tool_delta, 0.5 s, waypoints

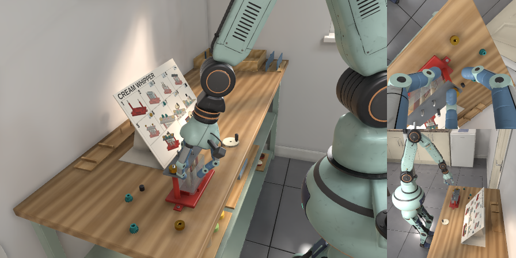R -39 444 585, -30 95 -2, -95 -30 9, 37, tips 0 -27 147, 23 13 146, -23 13 146. Base. Camera 1421, -3 49 87, 100 7 0

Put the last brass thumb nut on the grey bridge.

R528504566510504431525t500488500i511506500m490506500
